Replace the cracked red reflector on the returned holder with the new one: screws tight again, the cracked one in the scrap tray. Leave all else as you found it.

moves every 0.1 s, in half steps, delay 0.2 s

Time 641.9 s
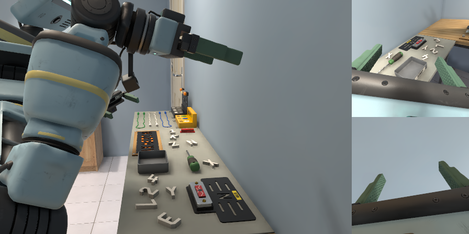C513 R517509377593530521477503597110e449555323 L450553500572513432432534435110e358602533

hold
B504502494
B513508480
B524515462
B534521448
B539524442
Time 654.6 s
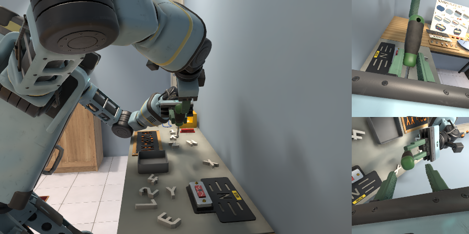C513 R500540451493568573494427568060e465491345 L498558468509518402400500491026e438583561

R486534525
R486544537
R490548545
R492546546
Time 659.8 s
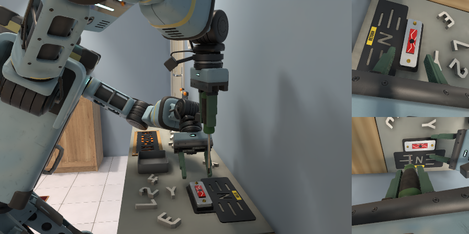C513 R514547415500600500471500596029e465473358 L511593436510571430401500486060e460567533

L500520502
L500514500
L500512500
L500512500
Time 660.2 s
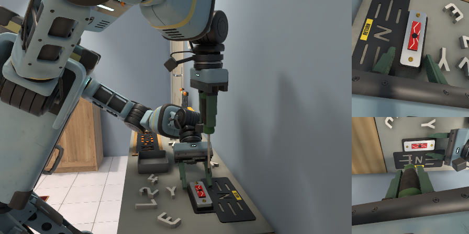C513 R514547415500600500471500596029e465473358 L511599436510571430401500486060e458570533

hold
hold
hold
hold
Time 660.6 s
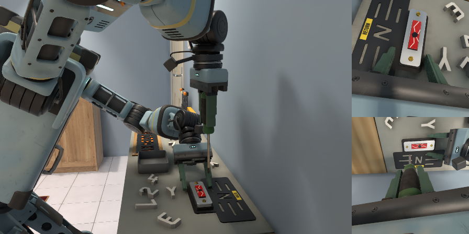C513 R513547415500600500471500596029e465473358 L511600436511570430401502486060e458570533

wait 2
L500502500486500502500
L498494502472500501500
R502500500 L498494502467500498500
L500496502469500497500
L500498502479500498500
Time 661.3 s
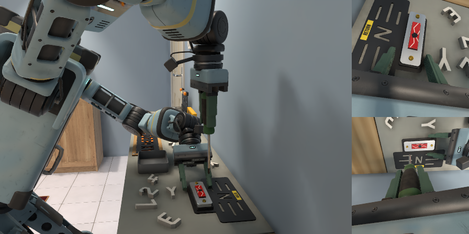C513 R514548415500600500471500596029e465473358 L511599436511563423401501486060e455574535

hold
hold
L500500500500500500470
hold
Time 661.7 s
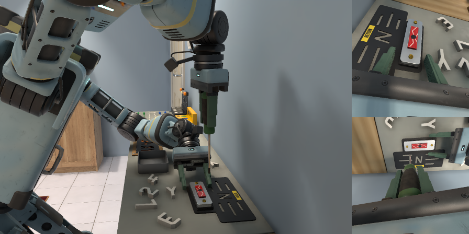C513 R514548415500600500471500596029e465473358 L510599436513550414401501486060e450579537

hold
hold
hold
hold
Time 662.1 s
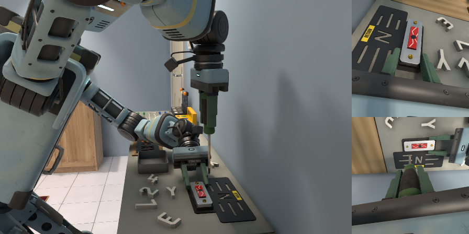C513 R514548415500600500471500596029e465473358 L510599436513550414401501486042e450579537

R502504498500540500500
R501508496500582500500e500498500
R499510494502596500500e499502496
R498514490502596502500e499506492
R496516491502598502500e497502496
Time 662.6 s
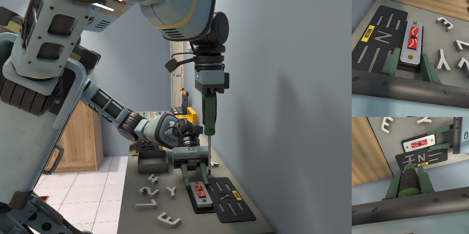C513 R514548414500600499502501600029e465472359 L510599437513550414401501486041e450579537

R494518491500598500500e494496499
R494516491500596500500e495500497
R494514489500596502500e496496499
R496512491502598502500e497500494
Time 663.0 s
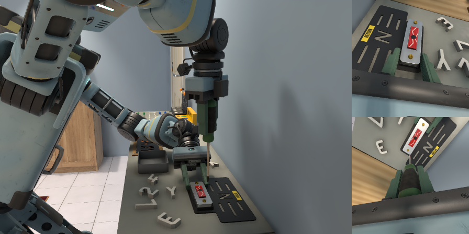C513 R513552412500600500569500573029e464473358 L510599436513550414401501486041e450579537

R497508494502592500500e497500496
R497504496500556500500
hold
R500500500500502500500
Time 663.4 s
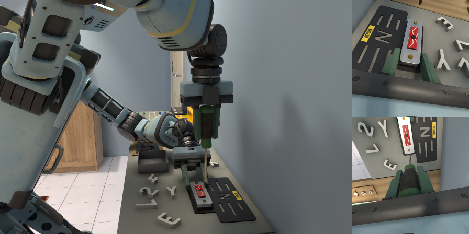C513 R512555410500600500600500509029e463473357 L510599436513550414401501486041e450579537

hold
R500502502
R499510506
R498520511
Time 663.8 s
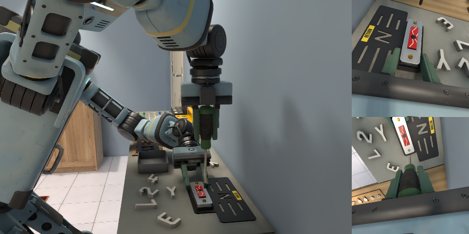C513 R512555410500600500600500501029e463472357 L510599436513550414401501486041e450579537

R499524506
R500520502
R500516500
R500514500
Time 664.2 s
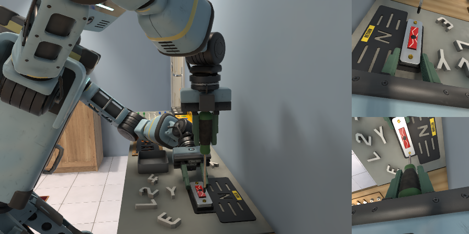C513 R512559412500600500600500501029e465472359 L510599436513550414401501486041e450579537

R498514500
R498512500
R500514500
R502514500500494500500
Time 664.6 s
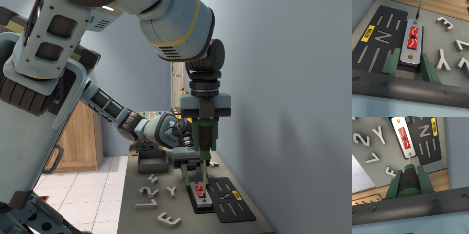C513 R512563412500600500600500501029e466473359 L510599436513550414401501486041e450579537

R500508500500456500500
R498502500498414500500
R498504500498394500500e508534476
R498504500498390500500
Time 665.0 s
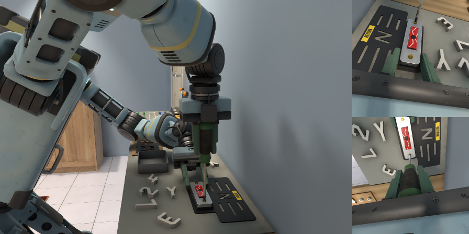C513 R512564412500600500597500524029e467475359 L510599436513550414401501486041e450579537

R498502498500390500500
R498504498500390498500
R498504498498390498500
R498504498498398500500e506524487
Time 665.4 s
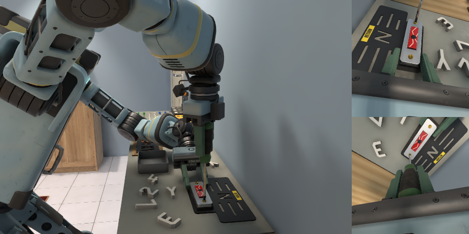C513 R511564412500600500548500587029e469481354 L510599436513550414401501486041e450579537

R500504498500436500500
hold
R500504500500496500500
hold
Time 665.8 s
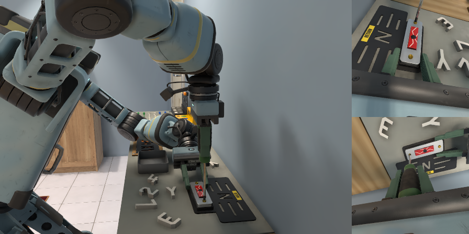C513 R511564412500600500492500600029e469485352 L510599436513550414401501486041e450579537

R500504500500492500500
R498506498500458500500
R497508496500422500500
R497508496500406500500
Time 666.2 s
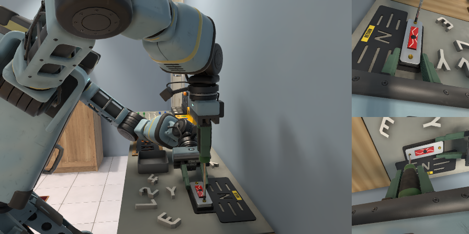C513 R511564412500600500484500599029e469485352 L510599436513550414401501486041e450579537

R499508496498402500500e504524489
R499508496498400500500
R499508496498402500500
R501508496498402500500
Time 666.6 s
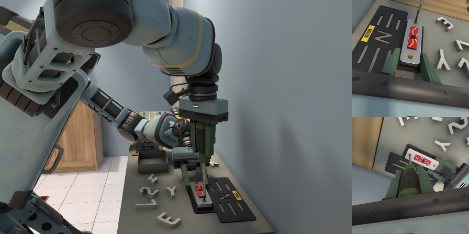C513 R511564411500600500424500565029e469489350 L510599436513550414401501486041e450579537

R501508496498400500500
R501508496500400500500
R501508496500402500500e503520491
R502508498498402498500e505520495
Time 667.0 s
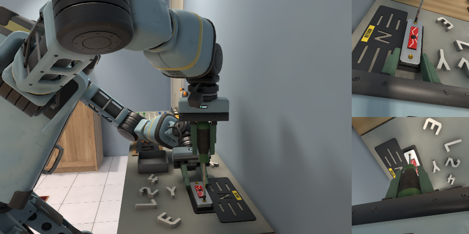C513 R511564411500600500400500496029e470491348 L510599436513550414401501486041e450579537

R502508498498402498500
R504510499498402500500
R504510499498400500500
R502510500498400500500
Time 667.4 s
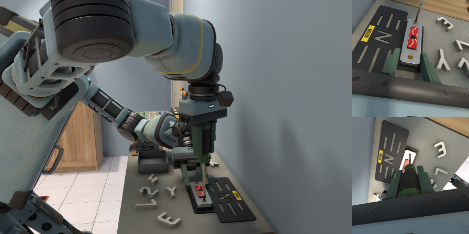C513 R511564411500600500429500430029e470494347 L510599436513550414401501486041e450579537

R502510500500402500500e503516495
R502510500500402500500e503516495
R502508500500408500500e504514497
R500498500500442500500
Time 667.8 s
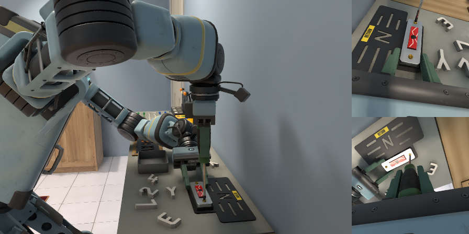C513 R512564411500600500496500400029e471496347 L510599436513550414401501486041e450579537

R500490500500486500500
R500488500500540500500
R500494498500582500500
R498498498500600500500
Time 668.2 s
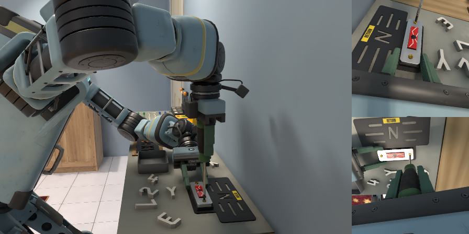C513 R512563411500600500524500403029e471497347 L510599436513550414401501486041e450579537

R496500499502604502500e496494499
R498500498502604502500
R498500498502604500500
R498498500500604500500e496490501
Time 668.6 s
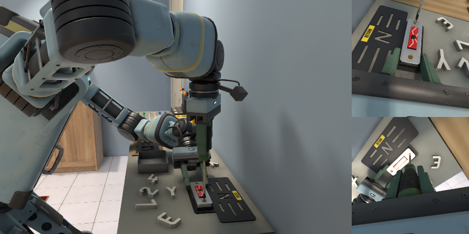C513 R511563411500600500451500413029e470495347 L510599437513550414401501486041e450579537

R498498500500604502500
R498500500502604502500
R498500502502604500500
R496500503500604500500e499488506
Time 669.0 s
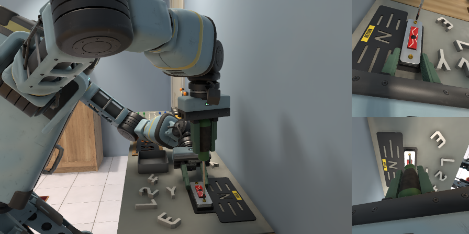C513 R511563410500600500403500474029e469492348 L510599436513550414401501486041e450579537

R498500502500604502500
R498500502502604502500
R501498504502606500500
R501498504500606500500e500484510
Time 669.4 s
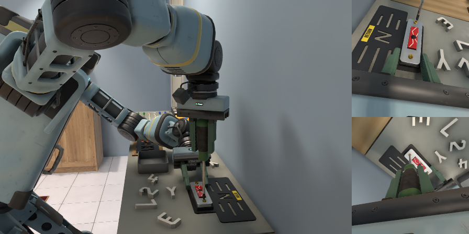C513 R510563411500600500414500551029e469489349 L510599436513550414401501486041e450579537

R500500502500604502500
R500500502502604502500
R501500504502604500500
R502500502500604500500
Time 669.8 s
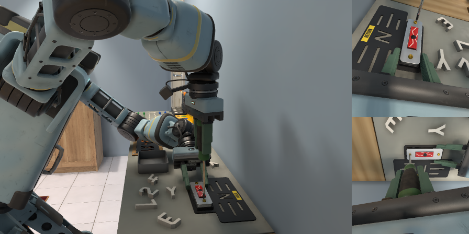C513 R511563412500600500477500597029e469486351 L510599436513550414401501486041e450579537

R502500502500604502500e499480514
R502498502502604502500
R502500502500604500500
R504500501500604500500
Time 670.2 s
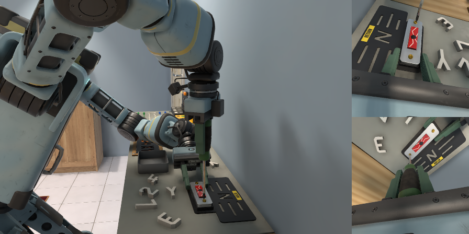C513 R511563412500600500553500585029e468481354 L510599436513550414401501486041e450579537

R504500499500596502500
R502510498502560502500e501492508
R500518500e506506501
R498514500500502500500e506506499
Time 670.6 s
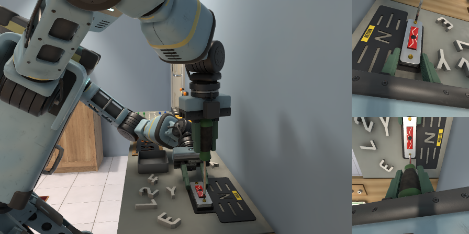C513 R512563412500600500596500528029e467475359 L510599437513550414401501486041e450579537

hold
hold
hold
R500510500500456500500
R498508498500412500500
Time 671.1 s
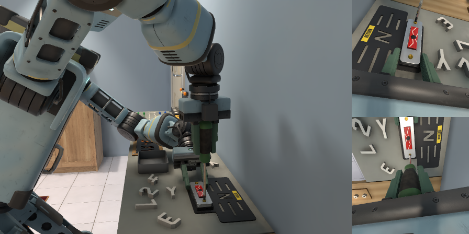C513 R512564412500600499597500524029e468475359 L510599437513550414401501486041e450579537

R498508498500398500500
R498508498500396500500
R498508498500394500500e504534477
R497508496500396500500
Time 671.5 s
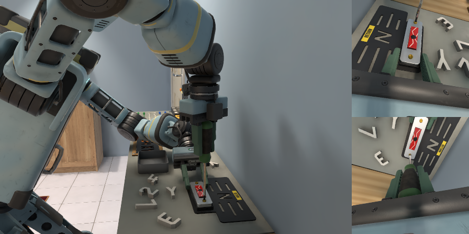C513 R511564412500600499573500568029e468478357 L510599437513550414401501486041e450579537

R497508496500396500500
R497508496500396500500
R499508496500394498500
R499508496500394500500
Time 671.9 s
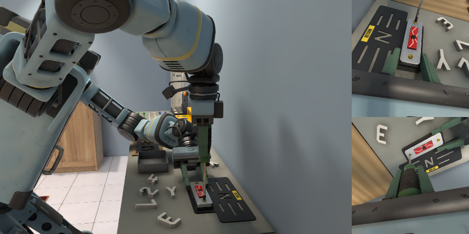C513 R511564412500600500504500600029e469484353 L510599437513550414401501486041e450579537

R499508496498396500500e506526487
R499508496498396498500
R501508496500394500500
R501508496500394500500
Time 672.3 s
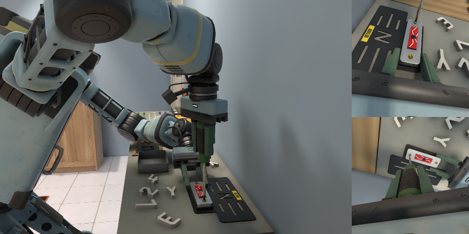C513 R511564411500600500432500574029e469488350 L510599437513550414401501486041e450579537

R502508498498396498500
R502508498498396498500
R504508497500394500500e502522489
R504508497500394500500e504524491
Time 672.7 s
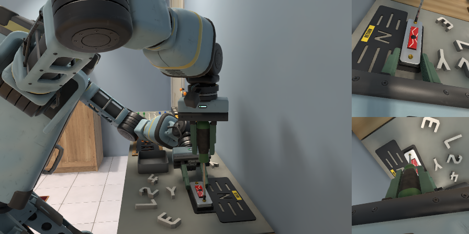C513 R511564411500600500400500504029e470491349 L510599437513550414401501486041e450579537

R504508497500396500500e503518493
R502508500498396498500e504514497
R502508500498394498500
R502508500500394500500
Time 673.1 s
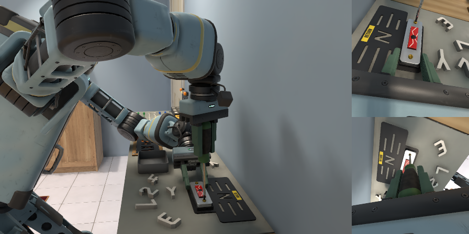C513 R511564411500600500426500433029e470494347 L510599437513550414401501486041e450579537

R502508500500396500500
R502508500500402498500
R500498500500438500500
R500490500500484500500
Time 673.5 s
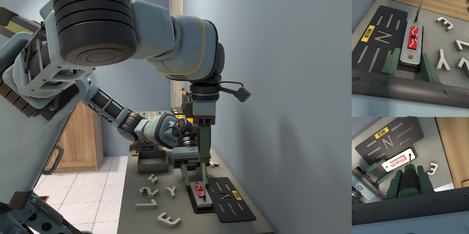C513 R512564411500600500495500400029e471496347 L510599437513550414401501486041e450579537

R500488500500538500500e500498500
R500494498500582500500e498494500
R498500498500602502500
R498500498502604502500
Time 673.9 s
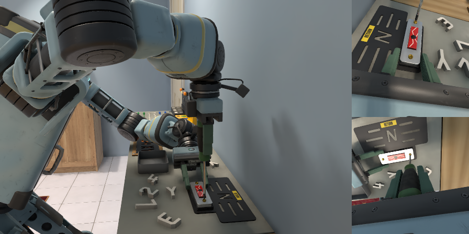C513 R512563411500600500508500400029e471496347 L510599436513550414401501486041e450579537

R498498498502604500500e496494501
R498500498500604500500
R498500500500604502500
R498498502502604502500
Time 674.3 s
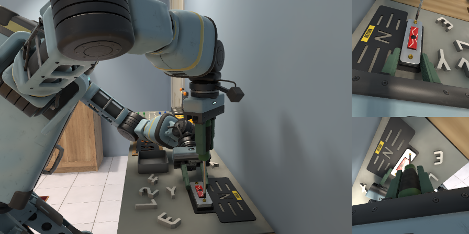C513 R511563411500600500436500423029e470494347 L510599436513550414401501486041e450579537

R498498502502604500500e496490503
R496500501502604500500
R498500500502604502500
R498500502500604502500
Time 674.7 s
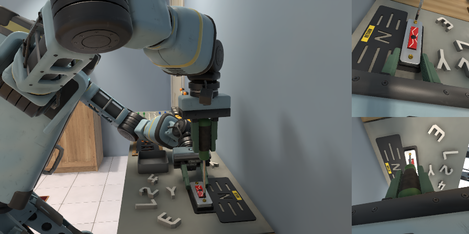C513 R511562411500600500400500492029e469491348 L510599436513550414401501486041e450579537

R498500502500606502500e500484510
R501500504500604500500
R501498504502604500500
R500498502502604500500e497482509
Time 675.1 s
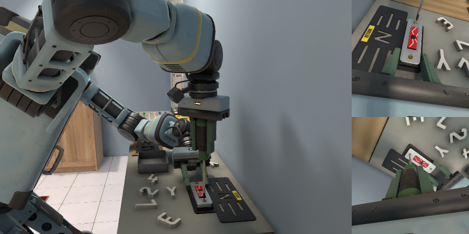C513 R510563411500600500425500566029e469487350 L510599437513550414401501486041e450579537

R500500502500604502500
R502500502500604502500
R503500504502604500500
R502500502502604500500e497480515
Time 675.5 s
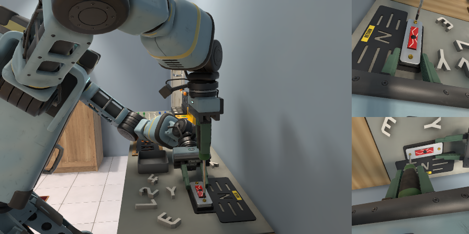C513 R511563412500600500495500600029e468483353 L510599436513550414401501486041e450579537

R502500500500604502500
R502498500500604502500
R502498502500604500500
R502502500502598500500e495478519
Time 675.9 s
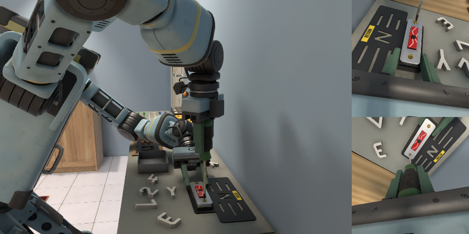C513 R511563412500600500568500574029e468478356 L510599436513550414401501486041e450579537

R502510500502560500500e503498506
R500518500500520500500e509512496
R500514500
hold
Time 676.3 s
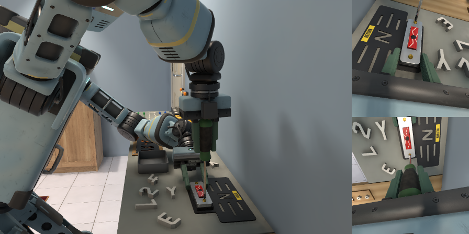C513 R512563412500600500599500517029e467473360 L510599437513550414401501486041e450579537

hold
R500508498500456500500
R498508498500412500500
R498508498500396500500
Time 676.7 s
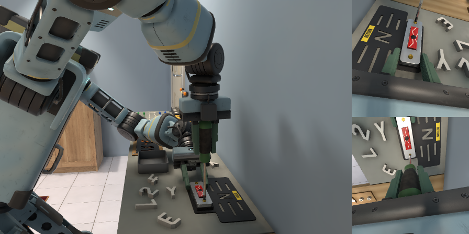C513 R512564412500600499599500516029e468474360 L510599437513550414401501486041e450579537

R498508498500394500500
R498508498500392500500e504534477
R498508498500392498500e504534479
R497508496500394498500e503528481
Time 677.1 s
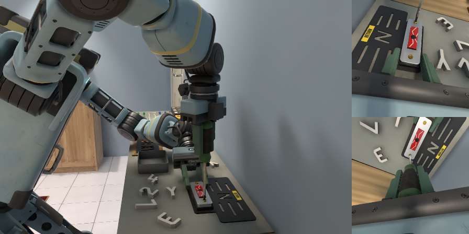C513 R511564412500600500564500576029e468479356 L510599437513550414401501486041e450579537

R499508496500394500500e503526483
R499508496500392500500e503524485
R499508496500394498500e504526487
R499508496500394498500
